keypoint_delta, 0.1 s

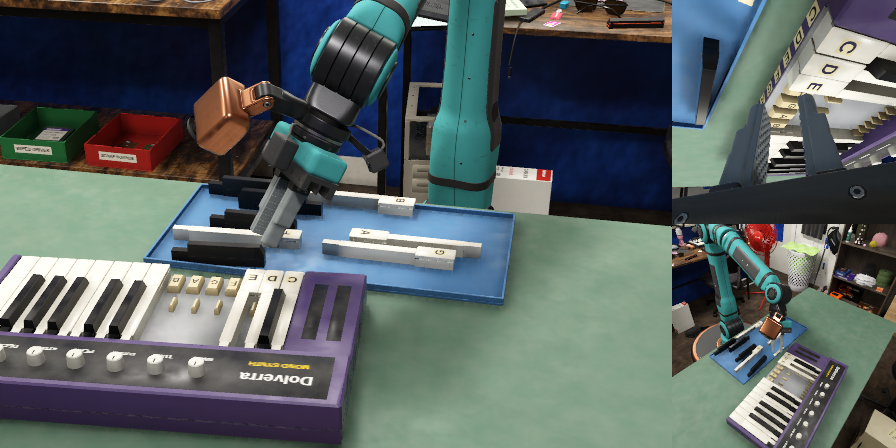R -87 577 1034, -47 85 -25, 46 -1 -89, 22. Camera 660, 0 48 88, 100 1 0

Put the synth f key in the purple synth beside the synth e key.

R503505524500498551470499542
